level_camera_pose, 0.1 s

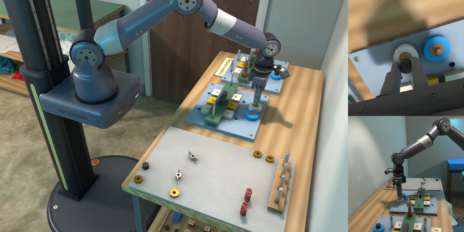R 330 679 979, 0 100 0, -41 0 -91, 21. Base. Camera 1531, 0 62 79, 100 -1 0
R583670495500600500459500409021 B500500500

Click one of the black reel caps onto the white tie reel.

R583670495501600500459501409000
